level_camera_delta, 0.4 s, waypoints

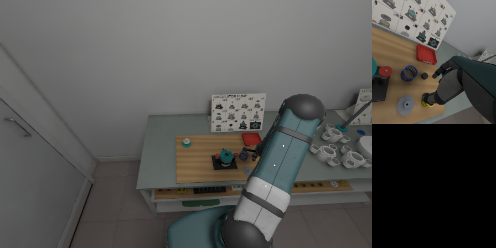R 422 828 509, 0 100 0, 55 0 84, 30, tips 15 16 124, 15 79 125, 6 44 75. Camera 1739, 0 73 68, 100 0 0

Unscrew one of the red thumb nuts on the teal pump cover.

R420500530500481500496t500500500i500496500m500500500
